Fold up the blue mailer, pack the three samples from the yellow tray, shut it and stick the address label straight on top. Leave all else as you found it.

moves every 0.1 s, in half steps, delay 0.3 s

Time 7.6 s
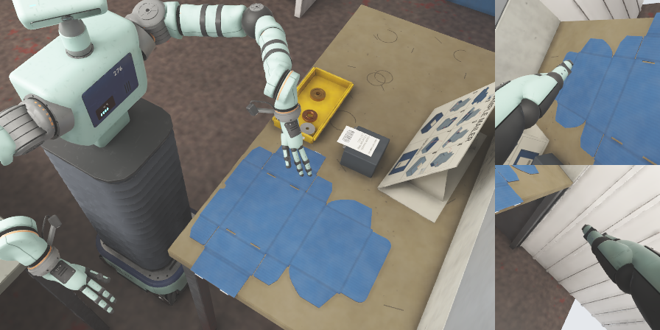C556 R413743331500600500586500449024t547587562i522621581m503628586e319703355 L532734422489597523449474582023t546413562i522382584m503372586e509693502

L559584619506524502500e490556551
L540564598504520501500e490540539
L525546571504512501500e493528525
L511522538504506499500
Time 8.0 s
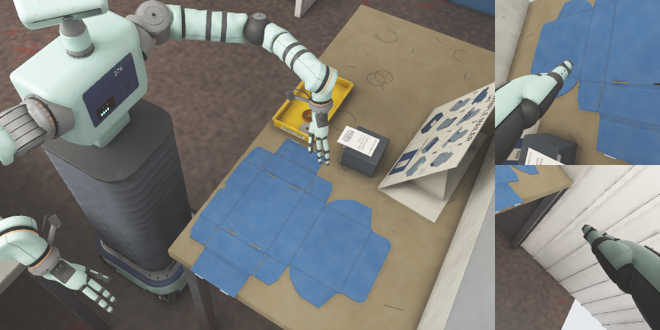C556 R413743331500600500586500449024t547587562i522621581m503628586e319704355 L551754447490595530469468590023t546413562i522382584m503372586e510712516

L503506513
hold
L498496501500500500500
Li500501500
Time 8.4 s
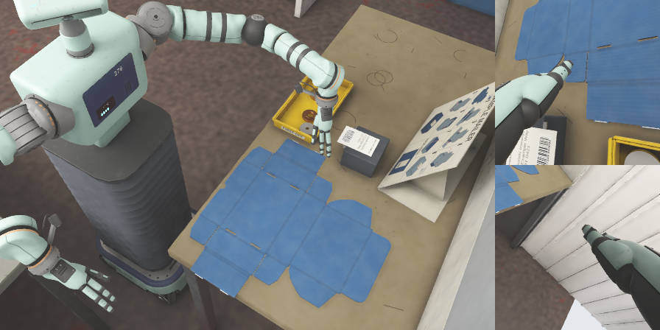C556 R413743331500600500586500449024t547587562i522621581m503628586e320704355 L557765464492594533479466592023t546413562i522382584m503372586e508718523

R507506504501496498500 L499498502
R530532504500484492500 L499504502
R551554501500472485500 L498510501i500496495
R560564499500468484500 L498514499
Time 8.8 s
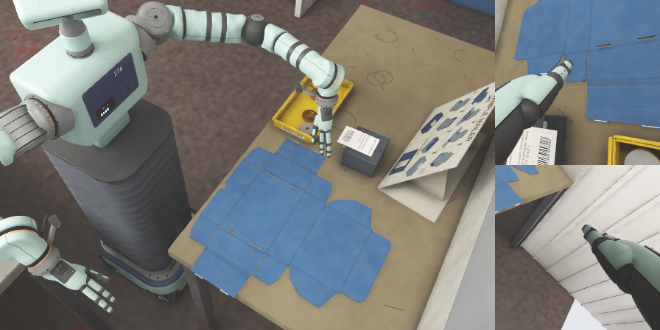C556 R413743331500600500586500449024t547587562i522621581m503628586e320704355 L557765464492594534479466591023t546413562i522383586m503372586e508718523

R562566502501468482500e541516470 L500512500
R564566502501468482500e545546473 L499512502e499504498
R567560505500468485500e553578473 L497512503e499508496
R577550514499470498500e572586471 L495512503
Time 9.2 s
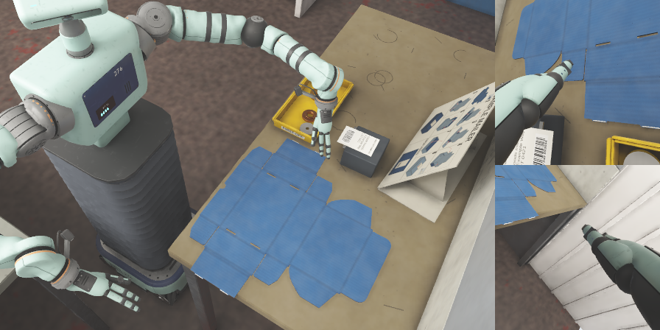C556 R424756331509600501594492467024t547587562i522621581m503628586e325704350 L558768463492594534479466591023t546413562i522382585m503372586e508719523

R588540526497472510500e595580469 L498512501
R598526534497476520500 L499512502
R601516539495480526500 L499512502
R599512541493480527500 L499512504
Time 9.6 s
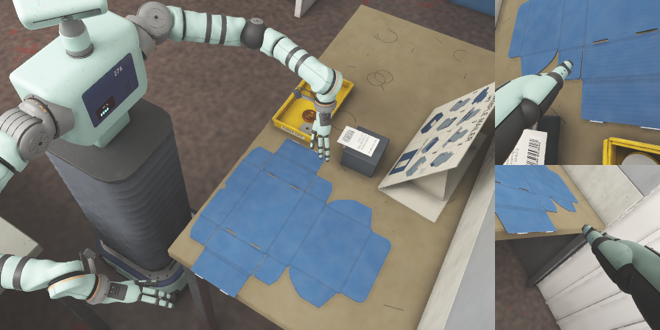C556 R440769332513599504599488489024t547587562i522621581m503628586e337718344 L557771463492594534479466591023t546413562i522382585m503372586e507721523

R599512541492480529500 L499512504
R597512540492480529500 L497512503498500499500
R597514540493482527500 L498512501
R597514540493482527500 L498510501
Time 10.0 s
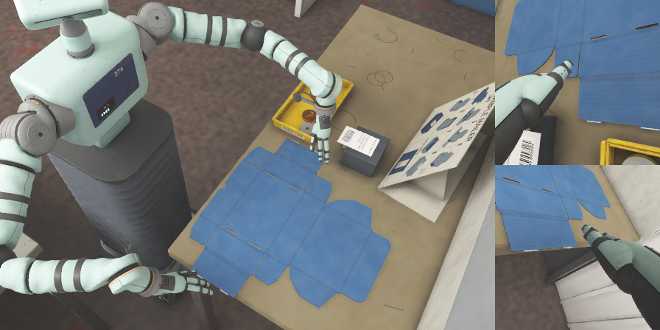C556 R459773339495600502600505504025t547587562i522621581m503628586e365728339 L557774463492594534479465591023t546413562i522382585m503372586e507722523

R585512537493482525500 L498510501
R548504523496490514500
hold
R496496501499500498500
